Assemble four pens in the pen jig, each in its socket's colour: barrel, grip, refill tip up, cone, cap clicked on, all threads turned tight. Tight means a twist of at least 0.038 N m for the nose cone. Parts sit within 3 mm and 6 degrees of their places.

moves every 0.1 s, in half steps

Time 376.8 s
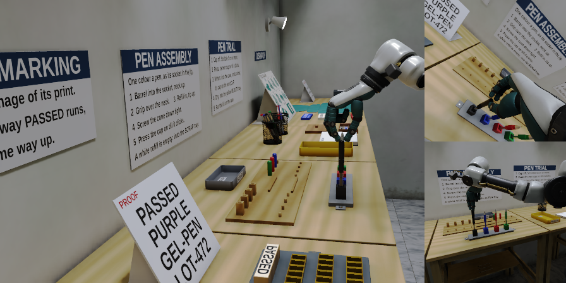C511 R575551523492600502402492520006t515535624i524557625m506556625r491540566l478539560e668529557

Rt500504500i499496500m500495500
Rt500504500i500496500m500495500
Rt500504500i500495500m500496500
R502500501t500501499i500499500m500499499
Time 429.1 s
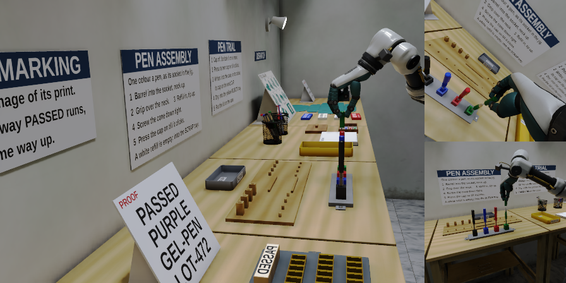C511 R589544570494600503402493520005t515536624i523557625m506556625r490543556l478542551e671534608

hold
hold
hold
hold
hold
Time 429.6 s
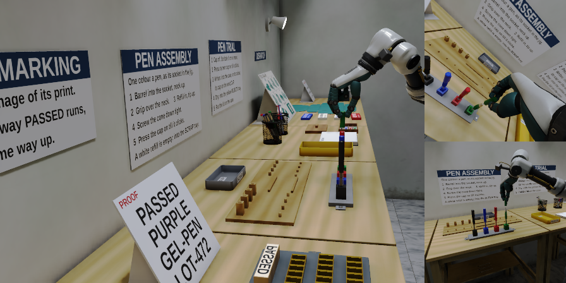C511 R589544570494600503402494520006t515536624i523557625m507556625r490543556l478542551e671535607

hold
R499510497503500499500
R499526497504500498500
R501540496504500498500
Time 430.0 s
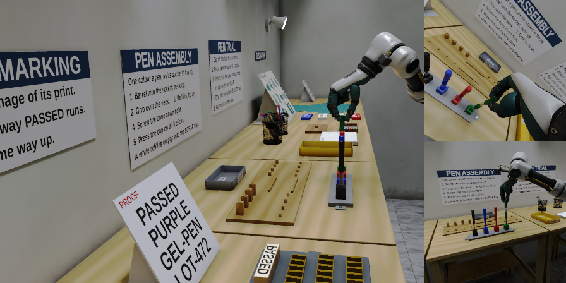C511 R589547569495600505402494520006t515536624i523557625m507556625r490543556l478542551e672535606

R502546497
R504540498
R503526499
R501510498
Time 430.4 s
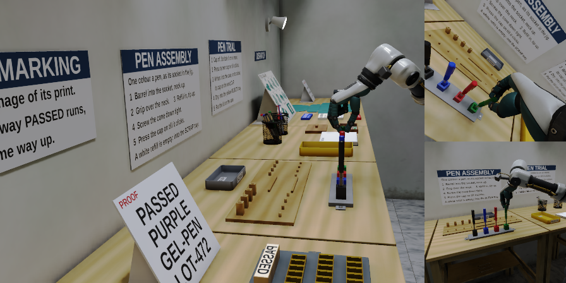C511 R589555569495600505402494520006t515536624i523557625m507556625r490543556l478542551e676536606

hold
R501498498
hold
hold
Rt500509497i500496499
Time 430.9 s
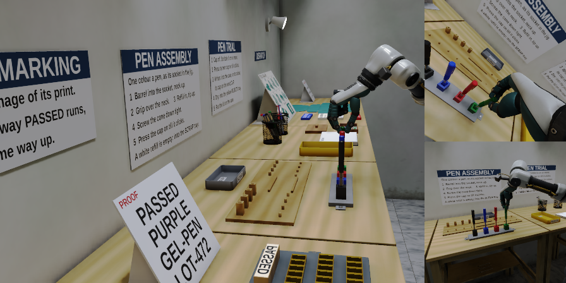C511 R589555569495600505402494520006t515536624i523557625m507556625r490543556l478542551e677536606

hold
R499500497
hold
hold
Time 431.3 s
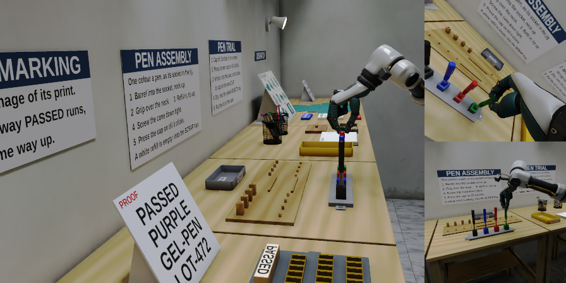C511 R589555569495600505402494520006t515536624i524557625m507557625r490543556l478542551e676536606

Rt501509497m499495498
Rt501510497i498495498
Rt501511497m499494498
R501498498t501506499i499497499m500497499
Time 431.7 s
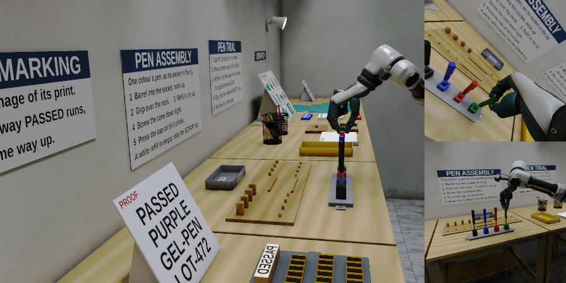C511 R589555569495600505402494520005t515536624i524557625m506556625r490543556l478542551e676536606

Rt500499500i501500500m501500500
Rt500498500i501502500m501503500
Rt500496500i500504500m500505500
Ri500504500
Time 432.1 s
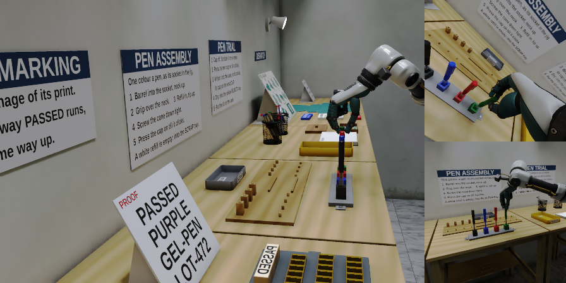C511 R589555569495600505402494520010t515534624i525559625m507559626r490543556l478542551e676536606

Ri500503500m500503500r500500501
Rr500499502l501498503
Ri499501500r500498506l501498506
R501492498r500499504l500499504
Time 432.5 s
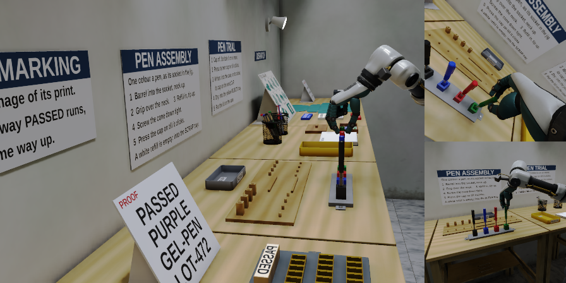C511 R589555569495600505402494520015t515532625i525562625m507562626r490542557l479540553e676536606

R501486498r500497504l500500502
R501480498r500498504l500500502
R501478498
R501482498
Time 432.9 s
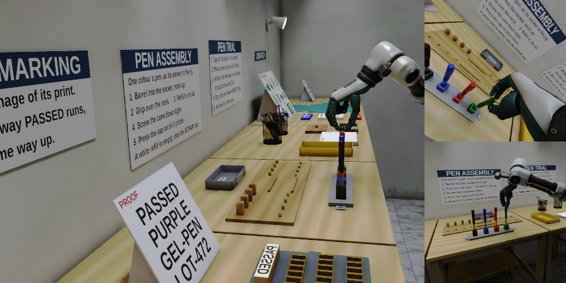C511 R589553569495600505402494520015t515532625i524562625m507562626r490539563l478540557e675536606

Rr500501501l500500502
Rr500501501
Rr500501501
Rl501500501
Rt500506500i500495500m500494500
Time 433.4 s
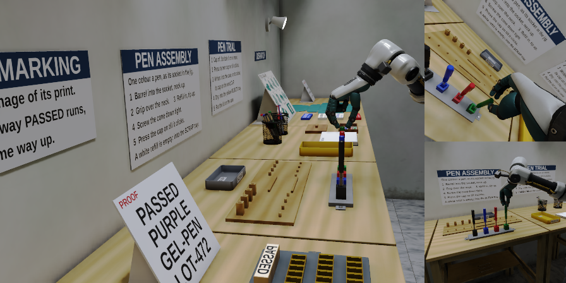C511 R589551570495600505402494520015t515532625i524562625m507562626r490540566l478539559e675536606

hold
Rt500506500i500495500m500494500
Rt500505500i500495500m500494500
Rt500505500i500495500m500494500
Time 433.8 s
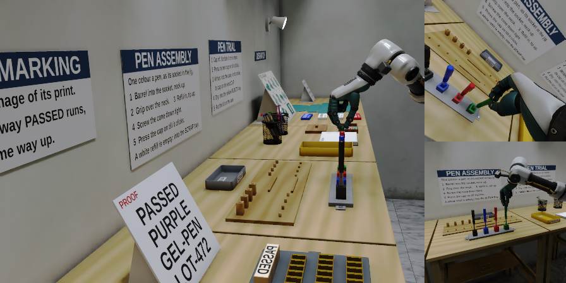C511 R589551569495600505402494520003t515537625i524556626m507555626r490540566l479539560e675536606

Rt500500499i500494500m499499499
Rt500506498i500499499m499497498
R501498498t501510496i499498498m499496497r500500498l500500498
Rt501509497r500500497
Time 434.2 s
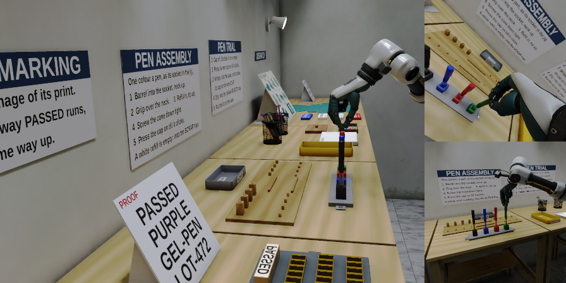C511 R589551570495600505402494520000t516540624i524554625m506553625r490540565l479540559e675536606

R501504498t500508498i499497499m500496498l501500497
R501512498r500500497
R502518497t500506498i499496499m500497499r500500497l501500498
R502522497t500507498l500500498
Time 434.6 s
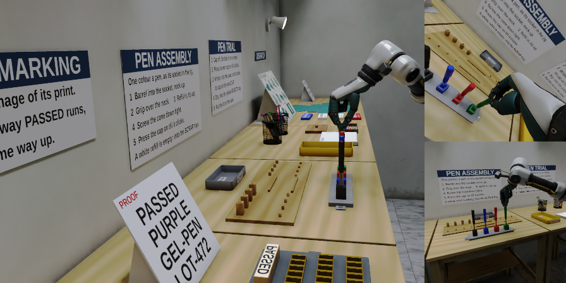C511 R589552569494600505402493520000t516543623i524554625m506551624r490540561l479540556e675536606

R501522498t501508497i499495498m500496498r500500497l500500498
R501520498l500500498
R503508499r500501497l500501498
R503498499l500501498
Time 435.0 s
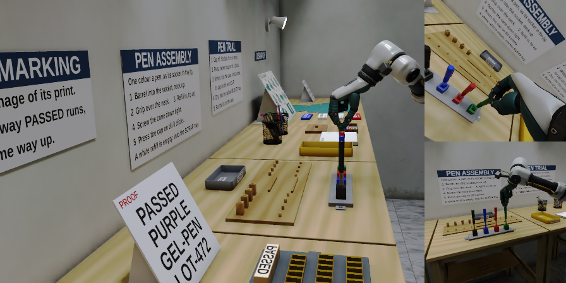C511 R589552569494600505402494520000t516544623i524555625m506551624r490540558l479540553e675536606

R501498498r500501498l500501498
R501498498
Rr500501499l500501499
hold
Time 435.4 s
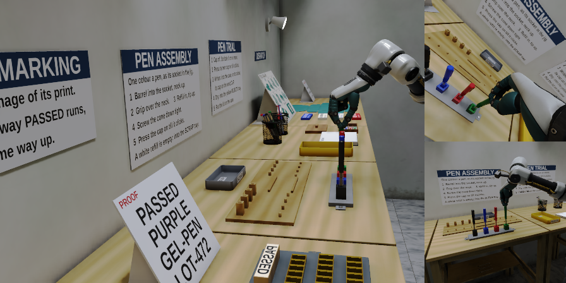C511 R589551569495600505402494520000t516544623i524554625m506551624r490541557l478541551e675536606

Rr499501499
Rt500505498i499496499m500498499r499501500
Rt500498499i499501499m500503500r500500503l500499501
Rt499489501i501507500m500510501r500499504l501498506
Rt499486501i501510500m500513501r500498508l501498507
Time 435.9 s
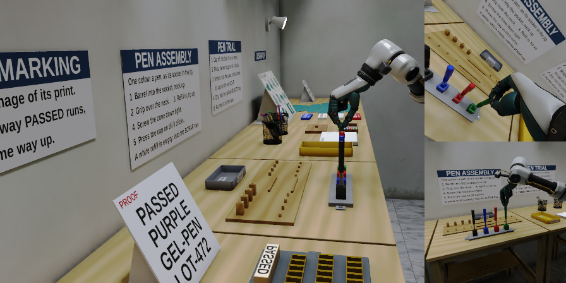C511 R589551569495600505402494520000t516542623i524556625m506553623r490542559l478540553e675536606

Rt499488502i500509501m500512502r500499506
Ri499506501l500499504
Ri499502500m500502500r500500502l500500502
Ri500499500
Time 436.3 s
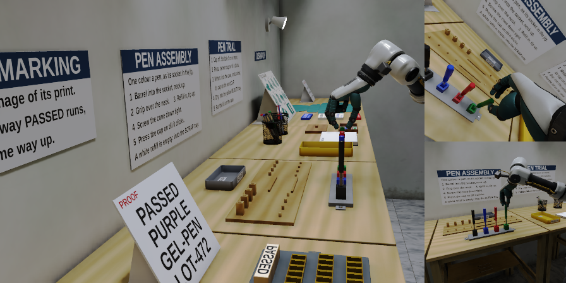C511 R589552569495600505402494520020t515530624i524565626m506565625r490540565l479539559e675536606

R501502498i500499500m500499500r500500501
R501512498
R501516498
hold
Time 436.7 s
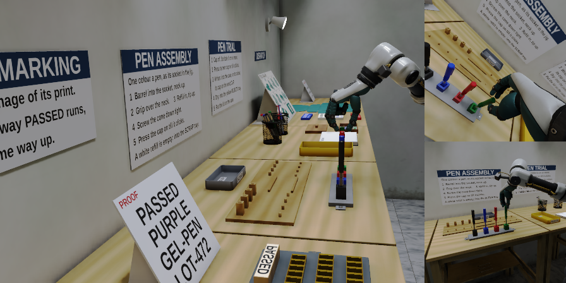C511 R589554570495600505402494520019t515529625i524564626m506564625r490540566l478539560e676536606

hold
R502498497
hold
R501498498t500505500i500495500m500495500
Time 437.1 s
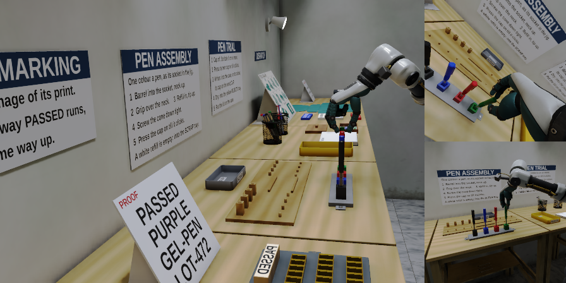C511 R589554569495600505402494520019t515529625i524564626m506564625r490540566l478539560e676536606

Ri500494500
Rt500505500i500494500m500495500
Rt500505500i500494500m500495500
Rt500505500i500494500m500495500
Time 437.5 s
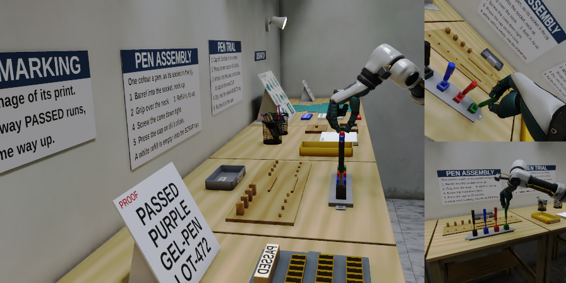C511 R589554569495600505402494520009t515534625i524558626m506559625r490540566l478539560e676536606

Rt500500499m500500499
Rt500506498i499497499m500498499l500500499
Rt501511496i499497498m500497498r500500498l500500497
Rr500500497l501500497
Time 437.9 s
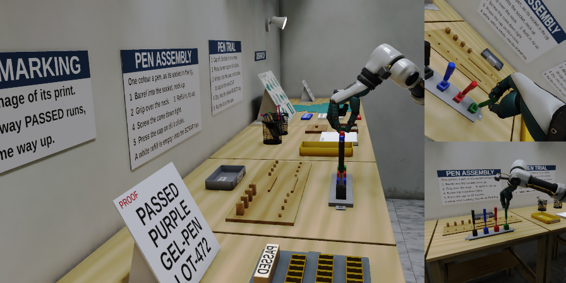C511 R589554569495600505402494520007t515534625i524555626m506558625r490540566l478539559e676536606

R501490498t502509497m500496498
R501484498t501508498i499496498r500500497l501501498
R501484498r500500497l501500498
Rl500500498
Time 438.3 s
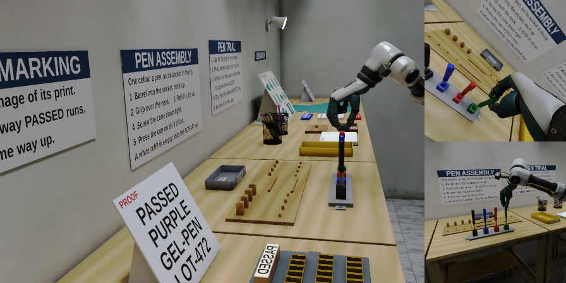C511 R589553570495600505402494520006t515536624i524556625m507557625r490540562l479540556e675536606

Rr500500497l500500498
hold
Rr500501497l500501498
hold
hold
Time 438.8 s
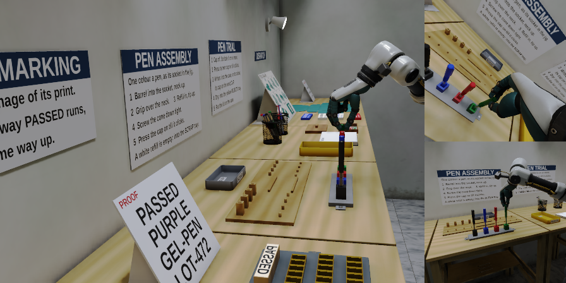C511 R589552570495600505402494520006t515536624i524556625m507558625r490541558l479541553e675536606

R502508497r500501499l500501499
R502516497
R501514498
Rr499501499
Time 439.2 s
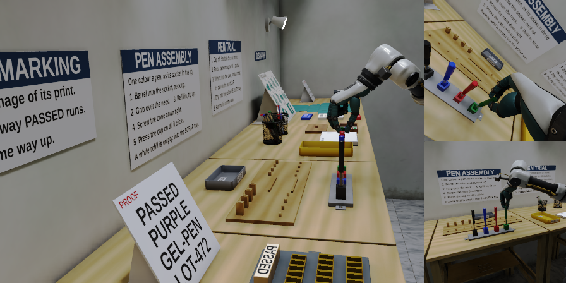C511 R589555569495600505402494520006t515536624i524556625m507557625r490542557l478542552e676536606

hold
Rt502510497i499495499m499495498l500500499
Rt502511497r500501499
Rt501506498i499497499m500497499
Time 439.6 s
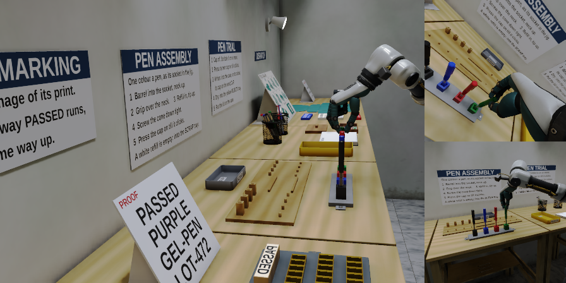C511 R589555569495600505402494520005t515536624i524556626m506557625r490543556l478542551e676536606

Rt500499500i500500499m501500500r500500501l500500501
Rt500497500i500502500m501502500r500499501
Rt500496500i500505500m500505500
Rt500491500i501511500m500510500r500499502l500500501
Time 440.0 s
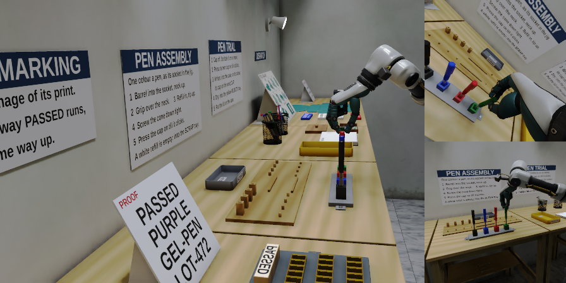C511 R589555570495600505402494520011t515533624i524558625m507559625r490542557l478542552e676536606

Ri500510500r500500503l500500503
Rt500495500i500506500r500499503l501498505
Rt500499500i499502500m499501500l501499503
Rr500498504
